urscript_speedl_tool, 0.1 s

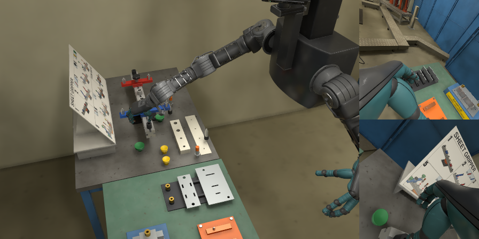R -208 1022 1192, -5 95 30, -100 -4 -3, 64, tips 15 7 124, 24 87 125, 6 87 125, -10 40 66. L 393 799 597, -76 63 20, 5 -24 97, 96, tips 15 12 123, 21 -106 124, 4 -106 125, -13 -107 122. Base. Camera 1202, -2 65 76, 100 3 0

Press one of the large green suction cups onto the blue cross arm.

speedl(in_tool([0.223, 0.027, 0.107, -0.21, -0.60, -0.58]), a=5) # right
rq_move(84) # right
set_thumb([0.000, 0.000, 0.000]) # right
set_index([0.000, 0.000, 0.000]) # right
set_middle([0.000, 0.000, 0.000]) # right
set_ring([0.000, 0.000, 0.000]) # right
speedl(in_tool([0.000, 0.000, 0.000, 0.00, 0.00, 0.00]), a=5) # left
rq_move(0) # left
set_thumb([0.000, 0.000, 0.000]) # left
set_index([0.000, 0.000, 0.000]) # left
set_middle([0.000, 0.000, 0.000]) # left
set_ring([0.000, 0.000, 0.000]) # left
set_base([0.000, 0.000, 0.00])
